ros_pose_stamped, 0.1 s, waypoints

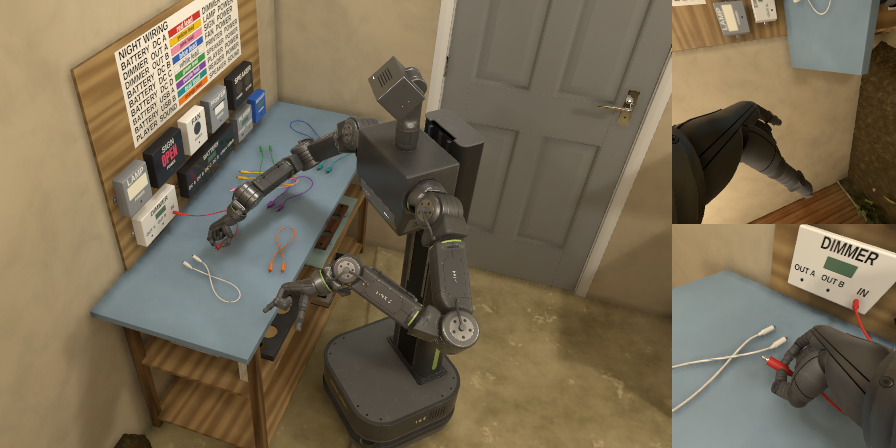R 528 -288 810, 21 40 -89, 76 -64 -11, 0, tips 15 29 90, 16 47 92, 5 38 53, -8 35 48, -18 34 43. L 521 239 1011, 71 41 -57, -50 87 0, 61, tips 13 11 103, 13 -89 104, 5 -37 62, -9 -33 56, -18 -33 51. Base. Camera 862 1162 2120, -36 -68 -64, -90 44 3
right_pose: {position: {x: 0.5278, y: -0.2881, z: 0.8105}, orientation: {x: -0.887, y: -0.399, z: -0.182, w: 0.146}}
right_gripper: {position: 0.0004}
right_thumb: {thumb_x: 0.0148, thumb_y: 0.0295, thumb_z: 0.0898}
right_index: {index_x: 0.0155, index_y: 0.0470, index_z: 0.0917}
right_middle: {middle_x: 0.0054, middle_y: 0.0378, middle_z: 0.0531}
right_ring: {ring_x: -0.0080, ring_y: 0.0345, ring_z: 0.0480}
right_little: {little_x: -0.0181, little_y: 0.0342, little_z: 0.0434}
left_pose: {position: {x: 0.5206, y: 0.2391, z: 1.0105}, orientation: {x: -0.229, y: 0.857, z: 0.120, w: 0.445}}
left_gripper: {position: 0.0608}
left_thumb: {thumb_x: 0.0127, thumb_y: 0.0106, thumb_z: 0.1032}
left_index: {index_x: 0.0129, index_y: -0.0889, index_z: 0.1039}
left_middle: {middle_x: 0.0053, middle_y: -0.0367, middle_z: 0.0624}
left_ring: {ring_x: -0.0086, ring_y: -0.0334, ring_z: 0.0558}
left_little: {little_x: -0.0181, little_y: -0.0330, little_z: 0.0506}
base: {forward: 0.0000, left: 0.0000, turn_left: 0.000}

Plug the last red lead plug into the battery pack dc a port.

right_pose: {position: {x: 0.5102, y: -0.3240, z: 0.8705}, orientation: {x: -0.892, y: -0.307, z: -0.203, w: 0.263}}
right_gripper: {position: 0.0007}
right_thumb: {thumb_x: 0.0182, thumb_y: 0.0513, thumb_z: 0.0737}
right_index: {index_x: 0.0202, index_y: 0.0262, index_z: 0.0741}
right_middle: {middle_x: 0.0055, middle_y: 0.0379, middle_z: 0.0531}
right_ring: {ring_x: -0.0081, ring_y: 0.0347, ring_z: 0.0478}
right_little: {little_x: -0.0179, little_y: 0.0342, little_z: 0.0433}
left_pose: {position: {x: 0.5207, y: 0.2390, z: 1.0105}, orientation: {x: -0.229, y: 0.858, z: 0.119, w: 0.444}}
left_thumb: {thumb_x: 0.0126, thumb_y: 0.0103, thumb_z: 0.1033}
left_index: {index_x: 0.0134, index_y: -0.0891, index_z: 0.1042}
left_middle: {middle_x: 0.0049, middle_y: -0.0364, middle_z: 0.0631}
left_ring: {ring_x: -0.0086, ring_y: -0.0334, ring_z: 0.0565}
left_little: {little_x: -0.0176, little_y: -0.0326, little_z: 0.0514}
base: {forward: 0.0001, left: 0.0002, turn_left: 0.001}
